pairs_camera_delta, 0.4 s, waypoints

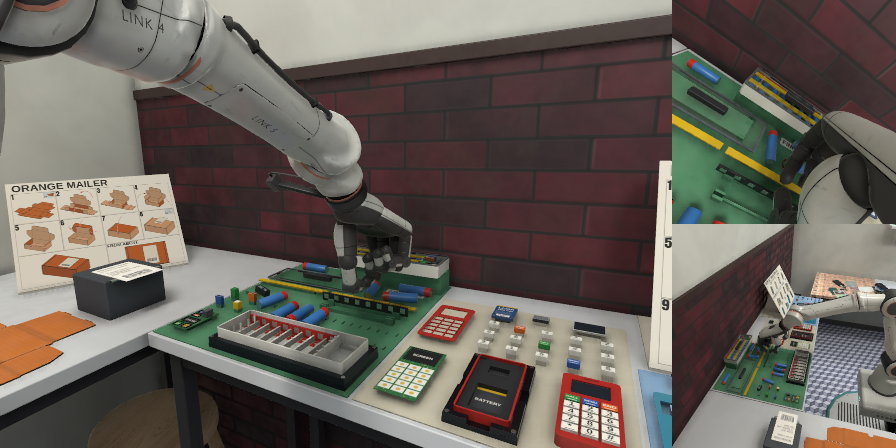R 52 120 753, 3 98 20, 59 -18 79, 0, tips 25 53 155, 26 81 157, 9 62 106, -14 57 94, -30 55 85. Base. Camera 309, -3 -98 -20

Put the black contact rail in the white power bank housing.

position x=+0 y=+16 z=+4 rotation rx=+0.5 ry=-0.2 rz=-0.3 thumb thumb_x=+0 thumb_y=+0 thumb_z=+0 index index_x=+0 index_y=+0 index_z=+0 middle middle_x=+0 middle_y=+0 middle_z=+0 ring ring_x=+0 ring_y=+0 ring_z=+1 little little_x=+0 little_y=+0 little_z=+1 | base forward=+0 left=+0 turn_left=+0.0
